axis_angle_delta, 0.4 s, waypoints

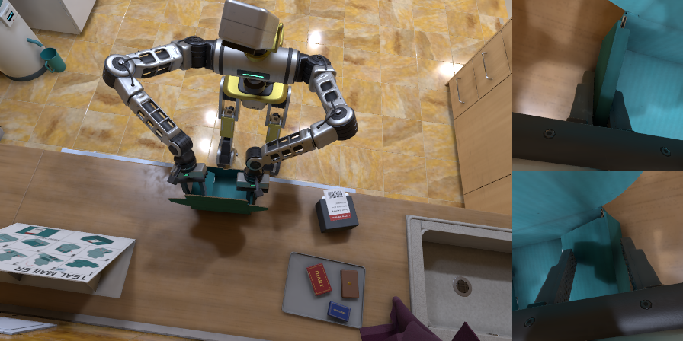R 534 -137 66, 48 24 -84, 10 -97 -22, 50. L 514 59 22, 42 3 -91, 9 -100 0, 10. Base. Camera 836 63 1120, -37 0 -93, -14 99 5

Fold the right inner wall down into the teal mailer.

right position: 0.2 -1.1 -3.6; rotation: -0.99 0.15 -0.02 12.4; gripper: 5.0
left position: 0.2 0.0 -0.5; rotation: 0.26 -0.96 0.07 2.3; gripper: 0.8
base: 0.0 0.0 0.0
